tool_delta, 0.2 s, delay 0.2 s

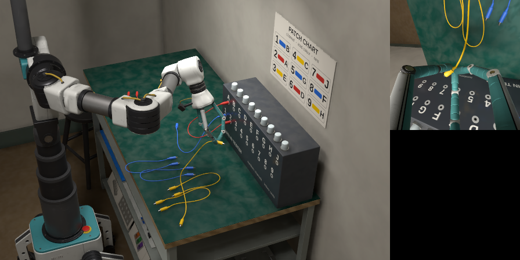R 78 1306 1716, 32 90 -28, 24 21 95, 4, tips 0 -13 198, 1 4 196, -7 4 198. Base. Camera 1489, 0 59 81, 100 0 0

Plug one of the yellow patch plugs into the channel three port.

R558604502477485435510t500519493i483487491m522486489 B500500500
